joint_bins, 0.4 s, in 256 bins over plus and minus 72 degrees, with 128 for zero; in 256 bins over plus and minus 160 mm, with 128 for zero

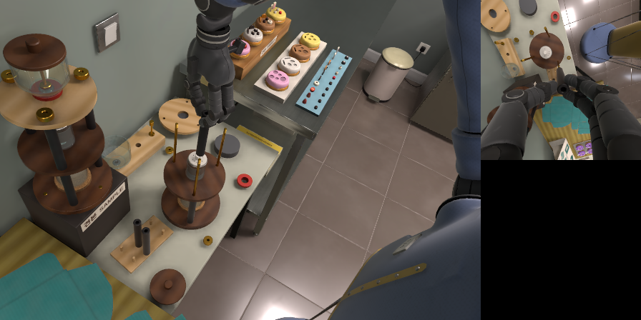R joints 139 13 -114 102 -69 48 8, 652 61 1249, -6 1 -100, -98 17 6, 8, tips 0 -16 176, 15 15 178, -15 14 178. Torso joints 649. Camera 298 517 1816, 29 -56 -77, -75 -64 18

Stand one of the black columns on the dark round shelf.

125 129 128 131 129 124 130 0 128 128 128 128 128 128 128 128 128 128
